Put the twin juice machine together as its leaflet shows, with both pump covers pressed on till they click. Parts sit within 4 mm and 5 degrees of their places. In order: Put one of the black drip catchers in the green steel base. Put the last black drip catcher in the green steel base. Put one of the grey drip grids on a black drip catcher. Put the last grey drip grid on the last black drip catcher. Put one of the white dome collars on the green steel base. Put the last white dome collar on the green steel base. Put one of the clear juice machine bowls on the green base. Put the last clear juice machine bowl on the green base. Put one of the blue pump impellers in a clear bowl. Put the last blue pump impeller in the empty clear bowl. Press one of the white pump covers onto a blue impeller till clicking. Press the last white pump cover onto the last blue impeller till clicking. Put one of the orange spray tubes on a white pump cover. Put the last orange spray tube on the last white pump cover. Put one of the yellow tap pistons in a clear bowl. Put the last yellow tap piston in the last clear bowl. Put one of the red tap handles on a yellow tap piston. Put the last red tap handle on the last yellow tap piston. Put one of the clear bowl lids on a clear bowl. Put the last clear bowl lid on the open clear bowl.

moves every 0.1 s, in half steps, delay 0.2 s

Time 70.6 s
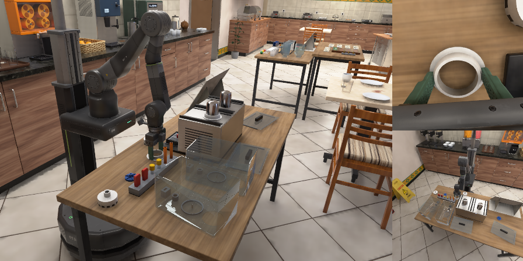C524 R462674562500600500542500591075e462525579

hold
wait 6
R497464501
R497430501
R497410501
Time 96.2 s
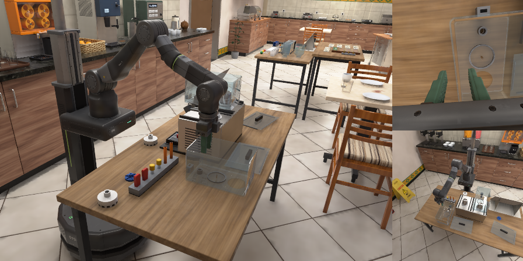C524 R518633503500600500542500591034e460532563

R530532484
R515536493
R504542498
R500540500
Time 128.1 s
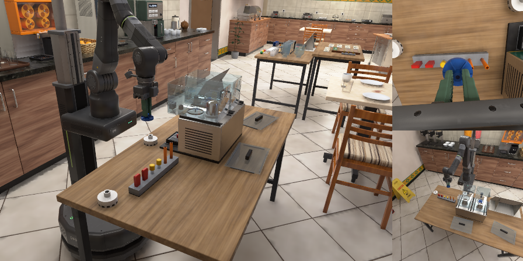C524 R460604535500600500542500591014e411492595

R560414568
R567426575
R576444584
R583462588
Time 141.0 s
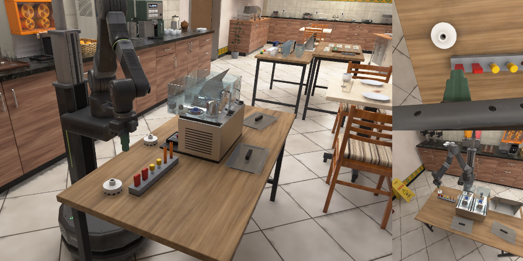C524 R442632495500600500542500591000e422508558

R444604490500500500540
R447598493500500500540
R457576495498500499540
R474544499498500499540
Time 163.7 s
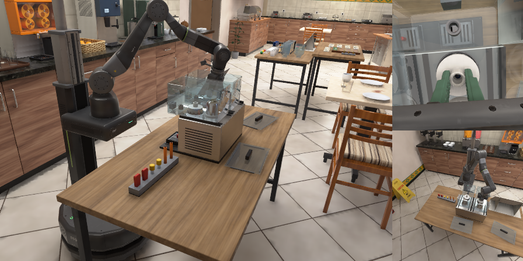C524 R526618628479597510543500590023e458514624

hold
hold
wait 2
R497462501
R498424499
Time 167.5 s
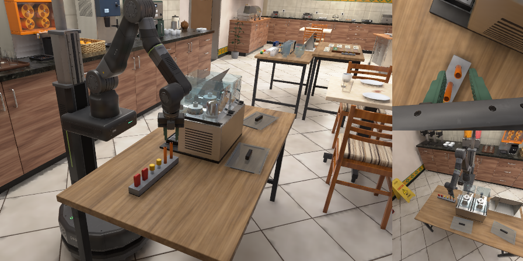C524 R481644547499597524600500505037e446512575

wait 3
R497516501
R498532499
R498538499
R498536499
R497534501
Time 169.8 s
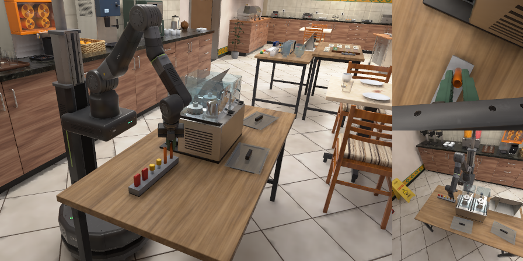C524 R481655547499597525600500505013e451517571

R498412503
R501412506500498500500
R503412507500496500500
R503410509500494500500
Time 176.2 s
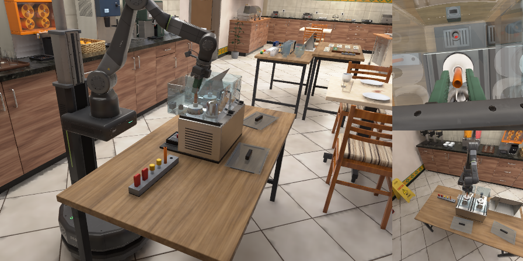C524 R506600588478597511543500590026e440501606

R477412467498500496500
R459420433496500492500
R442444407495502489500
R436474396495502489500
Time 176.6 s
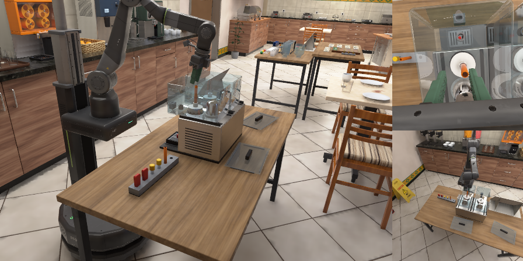C524 R502584581481598509543500590036e430496605

R437516397493502488500
R442554404493502488500
R450586420494502491500
R459604433495502494500
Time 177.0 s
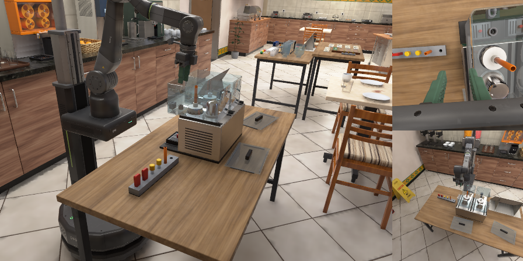C524 R490584561489599506545499590036e422494601

R465614442495500494500
R467616446495500494500
R467618446495500494500
R467618449496502492500
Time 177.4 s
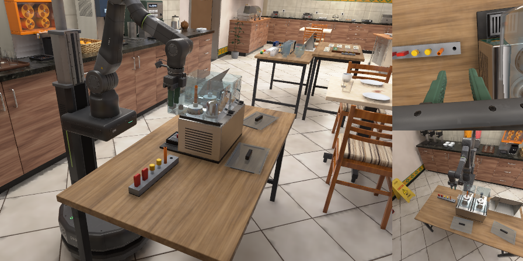C524 R481609545495600503545500589036e427497592

R472620456497502493500
R478616468496500495500
R487598484
R495572494
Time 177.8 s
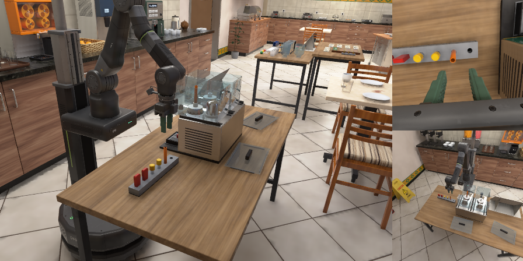C524 R475635535499600501546499589036e437505580

R497538501
R499512502
hold
hold
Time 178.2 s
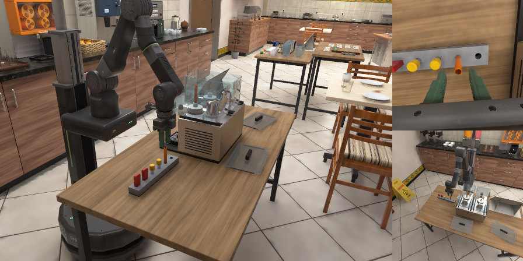C524 R475645534500600500546500589036e443509575

hold
hold
R501498503
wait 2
R499500502
hold
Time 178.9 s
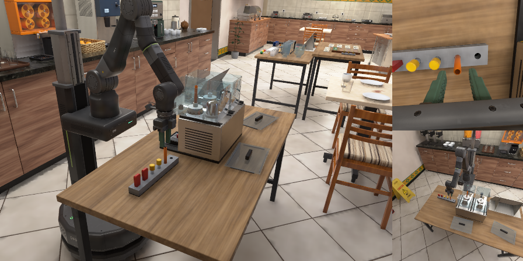C524 R475645535500600500546500589036e443509576

R499502502
R499514502
R500530500
R500538500
R497536501
R496532502
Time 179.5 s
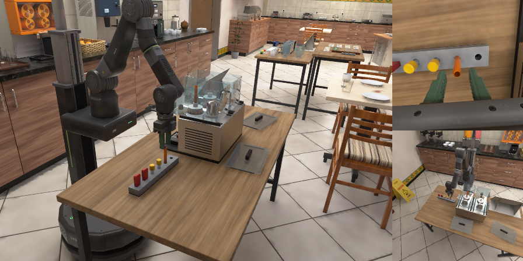C524 R475650535500600500546500589036e447513573

R499526502
R499516502
hold
hold
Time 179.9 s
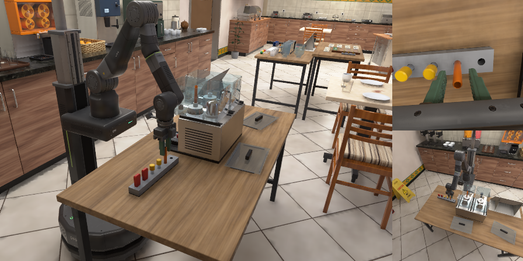C524 R475656535500600500546500589036e450516571

R499498502500502500464
hold
hold
hold
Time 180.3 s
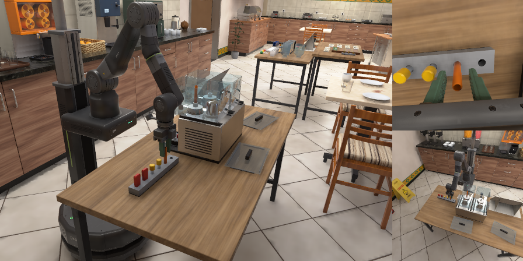C524 R475656535500600500547500588036e450516571

hold
hold
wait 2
R500466500
R500432500
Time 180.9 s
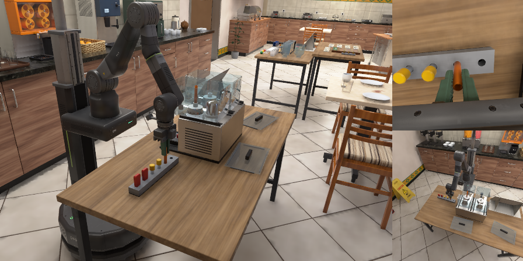C524 R475656535500600500547500588013e450516571

R497414501
R496412502
R499412502
R499412502
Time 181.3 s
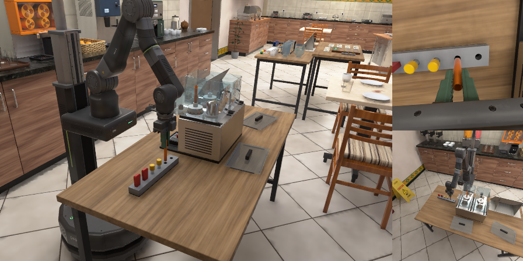C524 R475642535500600500547500588013e440507577

R499412502
R499412502
R499412502
R499412502
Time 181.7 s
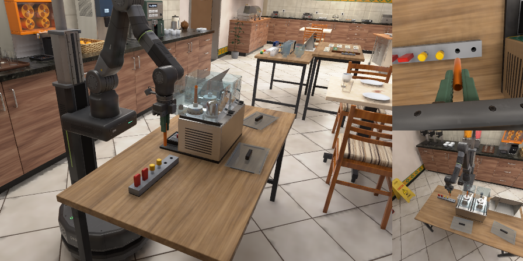C524 R475626535500600500547500588013e432501583

R501412506
R505412511
R509414518
R514416529500498500500
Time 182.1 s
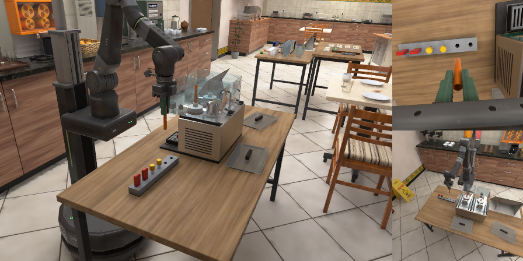C524 R475604535500600500547500588013e420494591

R521412544
R529408556
R538412572
R544418581
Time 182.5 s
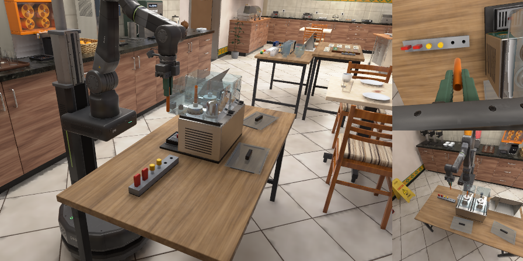C524 R479585543500600500546500589013e413491599

R546420585
R547424588501498498500
R549430592
R552436594
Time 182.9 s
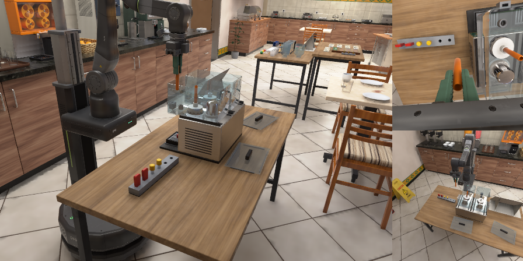C524 R489567560500600499546501589013e409490605

R556452599502498501500
R557474604
R559500608
R558520607
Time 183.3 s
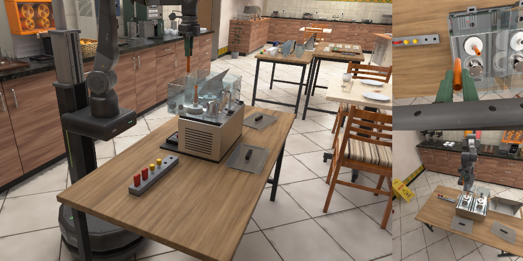C524 R500555581500600499544501590013e413491609

R557538604501498498500
R557550602
R556556599
R552562594
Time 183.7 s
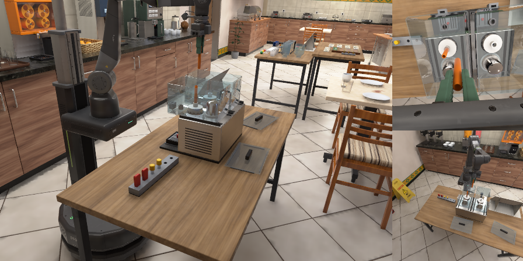C524 R513560604500600499544501590013e422493614

R544572581503498499500
R535580565
R524586543
R514588526
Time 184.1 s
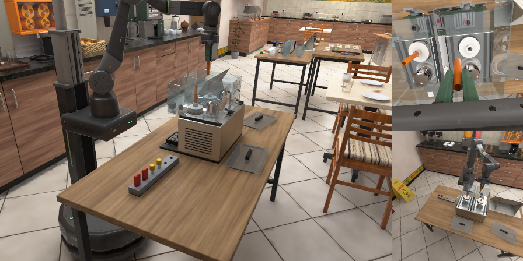C524 R523574623499600500543500590013e434498621

R505572511
R499550502
R497524498
hold
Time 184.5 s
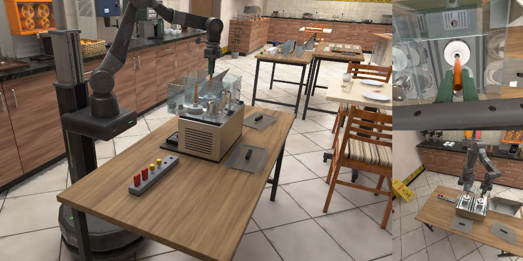C524 R526589628499600500543500590013e439501623

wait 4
R497498498
R495498497
hold
hold
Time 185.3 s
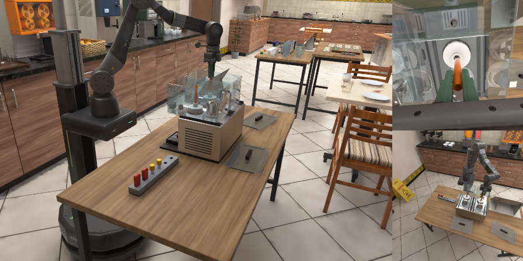C524 R526593628500600500543500590013e440501623

hold
R498500499
R498504499498500499500
R497508498
R497510498
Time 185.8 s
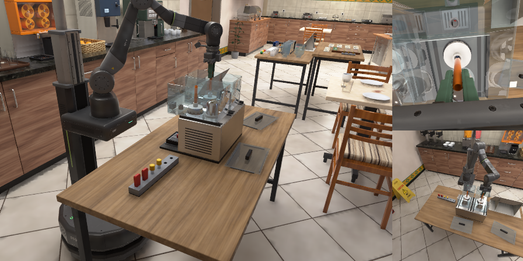C524 R526593628500600500543500590013e440501623

R497510498
R498510499
R497510501
R497510501
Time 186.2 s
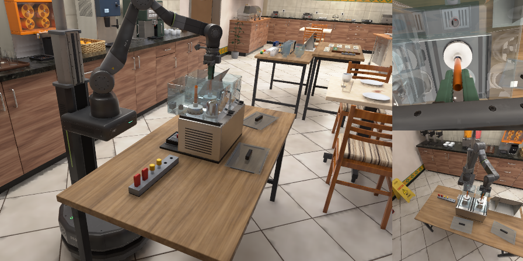C524 R526595628500600500543500590013e440502623

R497510498
R497510498
R497508498
R497508501
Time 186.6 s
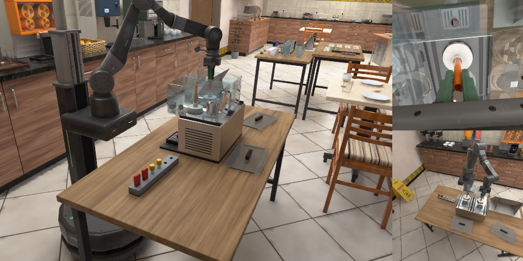C524 R526598628500600500543500590013e441502624

R498510499
R498510499
R497508498
hold
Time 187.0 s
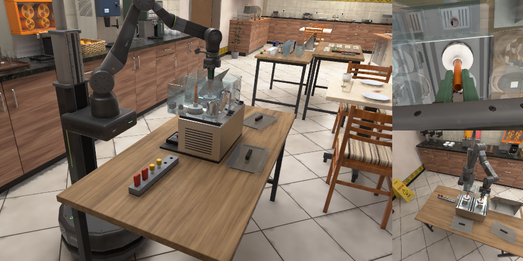C524 R526601628500600500543500590013e442503624

hold
R497500501499500502513
hold
hold
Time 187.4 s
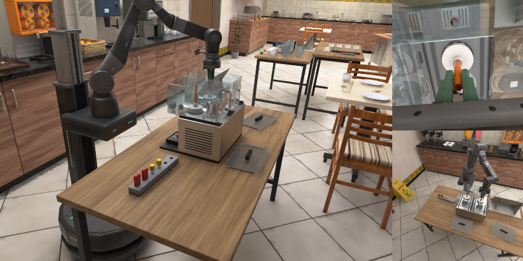C524 R526601628500600500543500590013e442503624

R497500498
hold
hold
hold
hold
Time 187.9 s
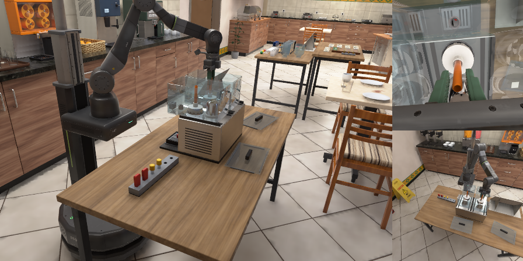C524 R526601628500600499543501590026e442503624

R498462499501500498516
R495424494
R480406469
R465410442
R451426416
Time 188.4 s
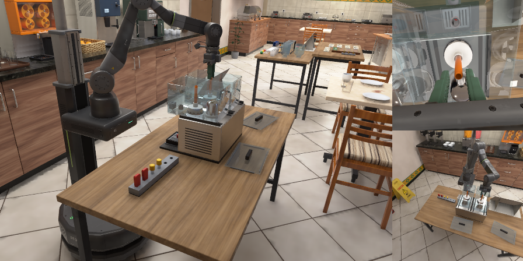C524 R525591627501600500543500590034e439501623

R444444401
R440452396499502502500
R440452396
R440456393
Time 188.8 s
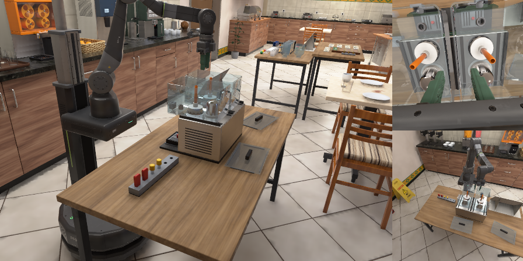C524 R514575605500600500543500590042e424494614

R438464392500502500500
R438488392
R438514392
R444546401
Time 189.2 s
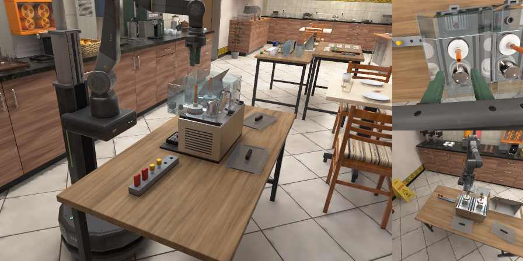C524 R501568582501600500544499590042e414491608

R452574411499502502500
R458594423
R461604432
R464606436
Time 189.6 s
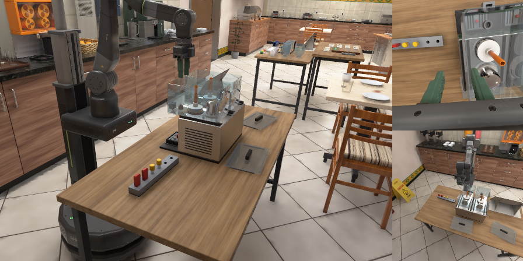C524 R491582563500600501545499589042e414491603

R464606436
R464606436
R462606438
R462606438498502499500
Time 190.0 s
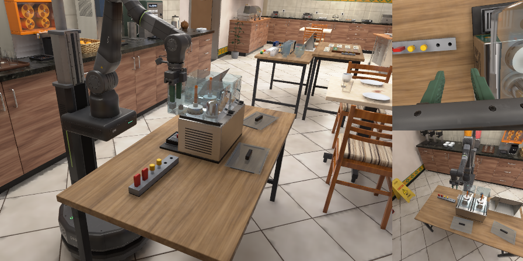C524 R483605549500600501545499589042e422495595

R465606437
R465606437
R462606438
R465604442
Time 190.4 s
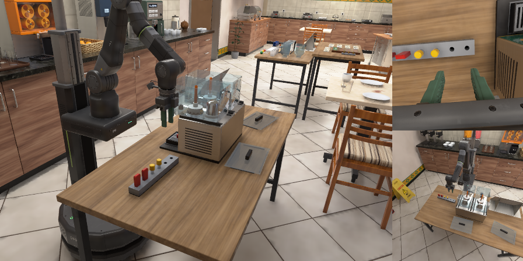C524 R476628535500600501546499589042e434502582

R470600448
R479584466
R489564485
R495534497
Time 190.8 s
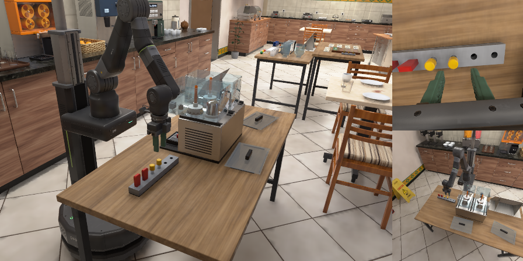C524 R469650524500600501546499589042e443513567

hold
R499498502500502500500
hold
hold
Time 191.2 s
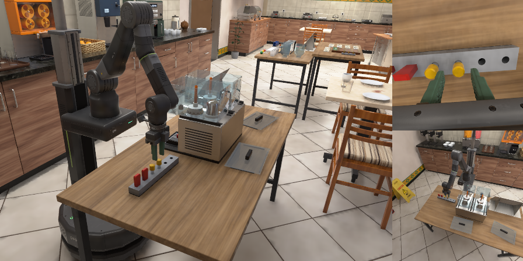C524 R469654523500600500546500589042e445516565

hold
hold
R501498503
R502498504
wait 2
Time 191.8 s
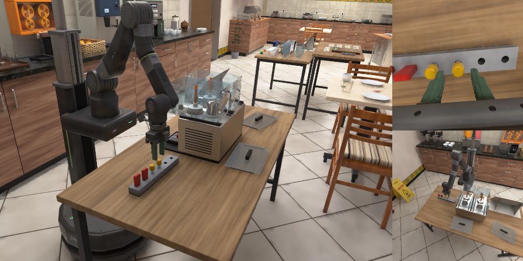C524 R469654523500600500547500588042e445516565

hold
R499518502
R499534502
R499538502
R499530502
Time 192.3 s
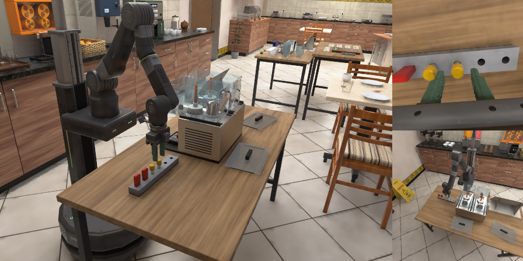C524 R469658524500600500547500588042e447518563

R499516502
hold
hold
R499498502500500500460
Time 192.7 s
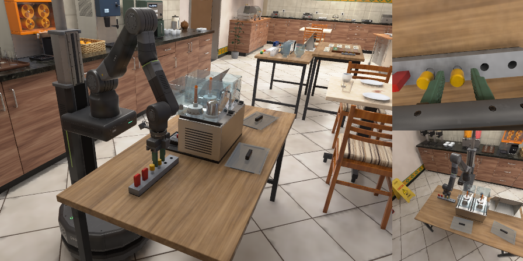C524 R469662524500600500547500588042e449521561

R499500502500500500460
R499500502500500500460
hold
R499498502500500500478
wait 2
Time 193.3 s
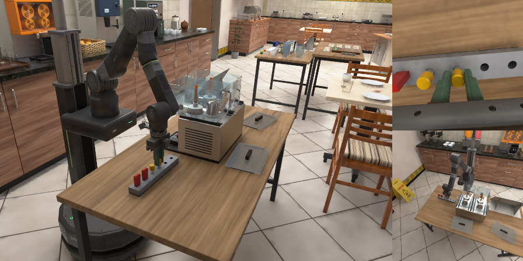C524 R469662524500600501547499588021e449521561

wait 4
R499464502
R499430502
R500414507
R503412514
R509404526
